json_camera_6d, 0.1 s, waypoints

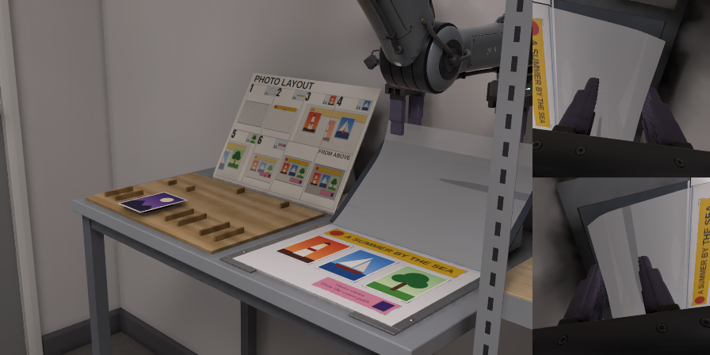R 454 -61 1258, 0 96 27, -73 19 -66, 40. L 295 -107 1420, 0 96 27, 73 -19 66, 51. Base. Camera 478, 0 -96 -27
{"right": {"position": [0.454, -0.061, 1.258], "rotation": [0.688, 0.200, -0.698, -0.726, 0.186, -0.662], "gripper": 0.040}, "left": {"position": [0.295, -0.107, 1.420], "rotation": [-0.686, -0.196, 0.700, 0.727, -0.187, 0.660], "gripper": 0.051}, "base": [0.000, 0.000, 0.000]}

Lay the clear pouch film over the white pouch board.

{"right": {"position": [0.453, -0.064, 1.257], "rotation": [0.688, 0.195, -0.699, -0.726, 0.183, -0.663], "gripper": 0.007}, "left": {"position": [0.295, -0.109, 1.419], "rotation": [-0.691, -0.200, 0.695, 0.723, -0.185, 0.666], "gripper": 0.015}, "base": [0.000, 0.000, 0.000]}
